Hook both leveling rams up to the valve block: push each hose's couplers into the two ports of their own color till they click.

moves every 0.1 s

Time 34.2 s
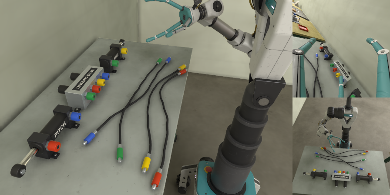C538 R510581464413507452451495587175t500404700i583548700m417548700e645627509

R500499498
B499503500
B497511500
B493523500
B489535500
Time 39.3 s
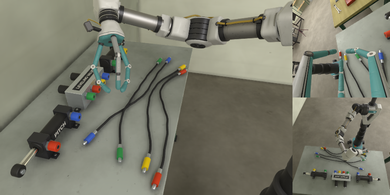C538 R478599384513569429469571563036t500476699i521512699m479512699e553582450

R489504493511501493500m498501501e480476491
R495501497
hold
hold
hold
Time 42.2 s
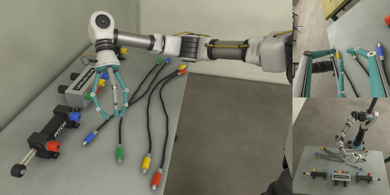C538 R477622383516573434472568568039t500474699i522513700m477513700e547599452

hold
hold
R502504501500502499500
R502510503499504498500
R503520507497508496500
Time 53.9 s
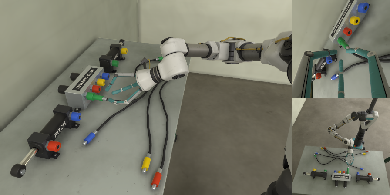C538 R469638429416552514552585493035t500478698i522512699m479512699e598613473

R548491449501477497500t500496502i501501501m499501501e531468517
R547494447501475497500e529467516
R546497446501475496500e526470514
R545498445501474496500t500499500e522473511
R544498445501474496500
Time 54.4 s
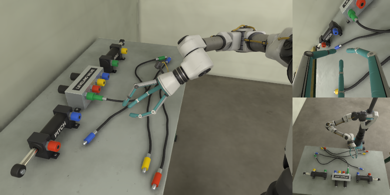C538 R488636404419556485555583514039t500474700i523513700m478513700e609601478

R544498445501474496500
R544499445500474496500
R544499445500474496500
R543501444501474497500
R541506444501474497500
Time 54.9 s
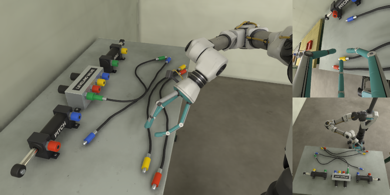C538 R508637379433561457549579535039t500474700i523513700m478513700e611598480

R537514445501474496500
R528523455501475496500
R518528465501476497500
R509526478500481497500
R503520488500486498500
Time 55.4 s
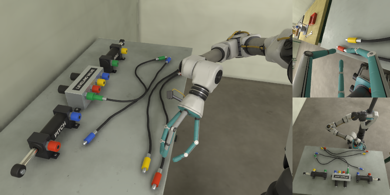C538 R519647362454564438538577551039t500474700i523513700m478513700e605606476

R501511494
hold
hold
hold
R498502496
R495506493
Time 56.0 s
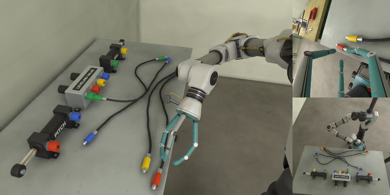C538 R519649361457564436536577553039t500474700i523513700m478513700e604608476

R490511487e488511494
R487515484
R486516481
R488517482501501501500
R490514484
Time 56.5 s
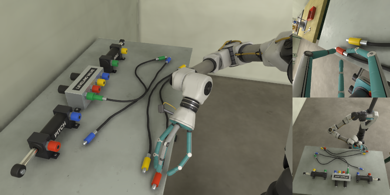C538 R513656355457564436536577553039t500474700i523513700m478513700e597616471

R493512486
R495508490
R497505493t500503500i497499500m503498500
R499504496t500505500i495499500m505498500
R500505498t500505500i495499500m505499500
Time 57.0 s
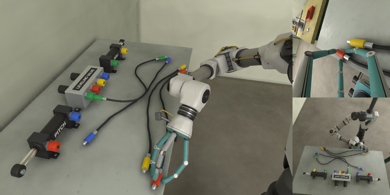C538 R511659351456564437536577553031t500477700i520509699m481509699e594620468

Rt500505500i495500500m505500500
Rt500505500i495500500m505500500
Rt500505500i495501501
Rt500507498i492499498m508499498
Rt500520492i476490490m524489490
